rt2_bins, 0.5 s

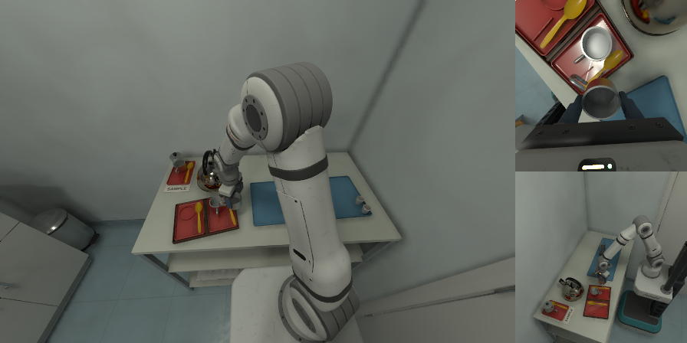R 433 223 961, 0 0 -100, 92 -39 0, 65. Base. Camera 4 146 1571, 69 -4 -72, -6 -100 0

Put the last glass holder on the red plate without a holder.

0 130 180 128 128 128 202 122 128 128 128
